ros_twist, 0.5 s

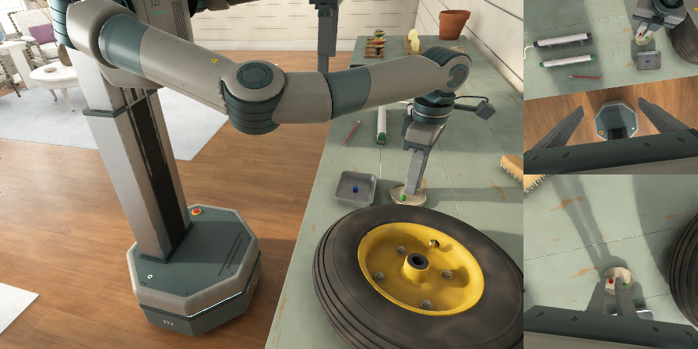R 782 -180 23, 0 0 -100, -34 -94 0, 20. L 556 -15 253, 0 0 -100, 0 -100 0, 128. Camera 657 -816 469, -28 77 -57, 95 30 -7

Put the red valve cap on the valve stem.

right_twist: {linear: {x: 0.000, y: -0.001, z: 0.000}, angular: {x: 0.00, y: 0.00, z: 0.00}}
right_gripper: {position: 0.007}
left_twist: {linear: {x: 0.000, y: 0.000, z: 0.000}, angular: {x: 0.00, y: 0.00, z: 0.00}}
left_gripper: {position: 0.128}
